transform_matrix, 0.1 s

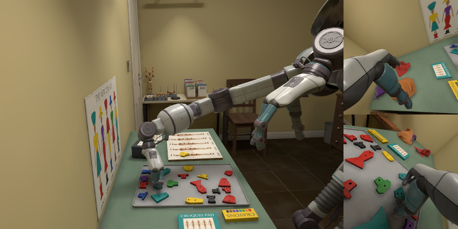R 848 -15 17, -1 3 -100, -23 97 3, 31, tips 24 22 135, 24 94 137, 9 54 93. L 498 416 402, 2 1 -100, -94 -35 -3, 119, tips 22 14 152, 30 -130 154, 6 -130 154. Base. Camera 783 1053 645, -1 -96 -26, -100 1 -2
right matrix: -0.974 -0.228 -0.010 0.848 -0.229 0.973 0.026 -0.015 0.003 0.028 -1.000 0.017; gripper: 0.031; thumb: 0.024 0.022 0.135; index: 0.024 0.094 0.137; middle: 0.009 0.054 0.093
left matrix: 0.348 -0.937 0.024 0.498 -0.937 -0.348 0.011 0.416 -0.002 -0.026 -1.000 0.402; gripper: 0.119; thumb: 0.022 0.014 0.152; index: 0.030 -0.130 0.154; middle: 0.006 -0.130 0.154
base: 0.000 0.000 0.000

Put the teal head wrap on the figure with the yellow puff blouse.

right matrix: -0.973 -0.229 -0.010 0.847 -0.229 0.973 0.027 -0.014 0.003 0.029 -1.000 0.013; index: 0.024 0.094 0.136
left matrix: 0.348 -0.937 0.024 0.498 -0.937 -0.348 0.011 0.416 -0.002 -0.026 -1.000 0.403
